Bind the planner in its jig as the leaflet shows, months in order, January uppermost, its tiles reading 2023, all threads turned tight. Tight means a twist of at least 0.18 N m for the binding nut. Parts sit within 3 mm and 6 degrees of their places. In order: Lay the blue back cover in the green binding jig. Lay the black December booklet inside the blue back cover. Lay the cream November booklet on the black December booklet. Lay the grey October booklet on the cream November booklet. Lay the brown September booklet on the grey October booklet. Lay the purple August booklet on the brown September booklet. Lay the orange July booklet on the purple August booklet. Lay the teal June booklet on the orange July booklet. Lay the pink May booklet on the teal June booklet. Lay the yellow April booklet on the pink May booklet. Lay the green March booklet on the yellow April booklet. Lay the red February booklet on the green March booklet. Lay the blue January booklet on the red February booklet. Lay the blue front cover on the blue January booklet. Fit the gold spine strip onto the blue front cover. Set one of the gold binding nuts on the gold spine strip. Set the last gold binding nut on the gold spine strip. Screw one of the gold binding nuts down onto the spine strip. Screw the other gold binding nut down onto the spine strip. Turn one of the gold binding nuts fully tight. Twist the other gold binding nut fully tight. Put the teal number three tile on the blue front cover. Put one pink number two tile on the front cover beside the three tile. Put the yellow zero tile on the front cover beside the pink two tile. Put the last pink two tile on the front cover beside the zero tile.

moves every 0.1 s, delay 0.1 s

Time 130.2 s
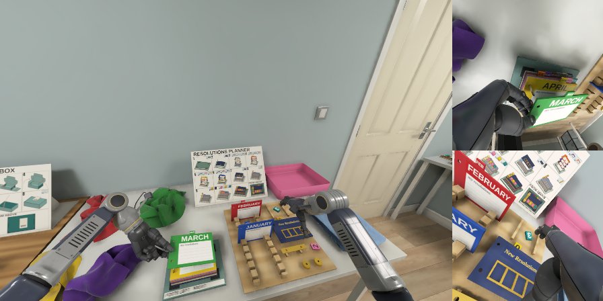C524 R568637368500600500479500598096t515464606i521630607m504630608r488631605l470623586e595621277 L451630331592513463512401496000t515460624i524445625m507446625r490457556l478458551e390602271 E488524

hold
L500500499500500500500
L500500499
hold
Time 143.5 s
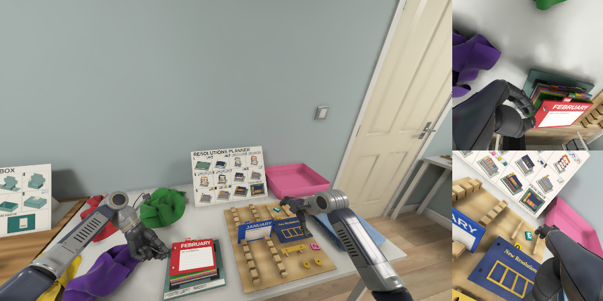C524 R568637368500600500479500598096t515464606i521630607m504630608r488631605l470623586e595621276 L444633333591523464523403496005t514462625i523443625m507443626r490457556l478458551e391599273 E488524

L500471502524503501500l500501503
L508476504526504500500t501502500r500502507l501502506
L516486505527504499500i500499501r500500504
L522494506527504498500r500500503l500500503
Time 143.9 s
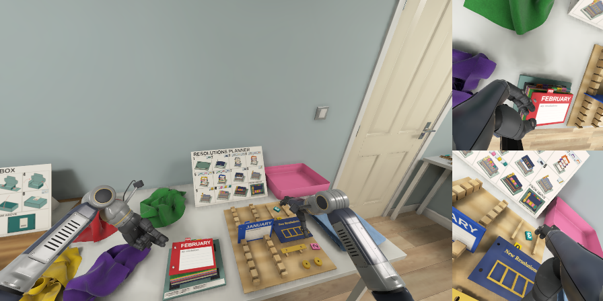C524 R568637368500600500479500598096t515464606i521630607m504630608r488631605l470623586e595621277 L445622336588537471523412459010t515466625i524441625m507440626r490459561l478460556e384597266 E488524

L525497507527504498500r500500502l500500502e502518487
L525498507527504499500r500500502l500500502e503519487
L526500506527504500500r500500502e506521488
L526500506526502501500r500500502e508522489
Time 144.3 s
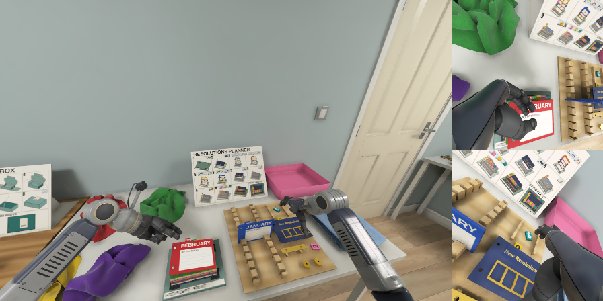C524 R568637368500600500479500598096t515464606i521630607m504630608r488631605l470623586e595621277 L456622340587545482517436425011t515466625i524440626m507440626r490459564l478461559e385605260 E488524

L527499507526501502500e509520491
L529499507527500504500r500501501
L530499507526498505500
L531501506525498505500
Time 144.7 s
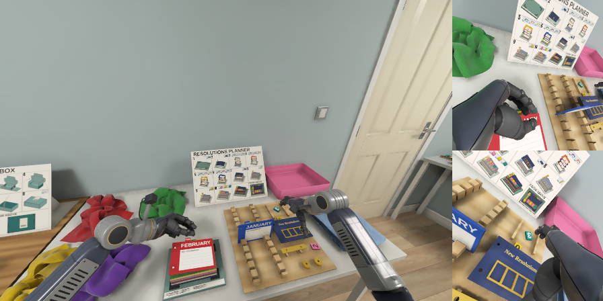C524 R568637368500600500479500598096t515464606i521630607m504630608r488631605l470623586e595621277 L468622344585553501518472406011t515466625i524440626m507440626r490459566l478461559e389614256 E488524

L533505507520498504500
L536510507514499503500e522517507
L539517507508499502500e524515512
L541522508e528514515
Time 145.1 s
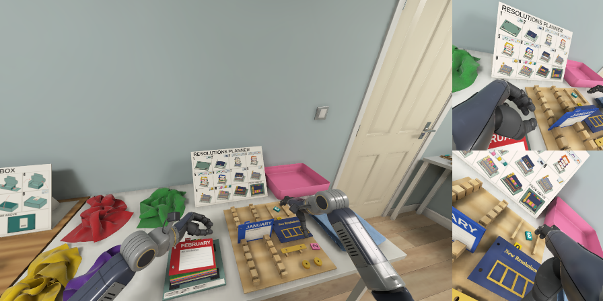C524 R568637368500600500479500598096t515464606i521630607m504630608r488631605l470623586e595621277 L483625348581556517521499402011t515466625i524440626m507440626r490460566l478461559e397623257 E488524

L541522508e529512515
L537520507e527509514
L527516505e520506510
L517510503
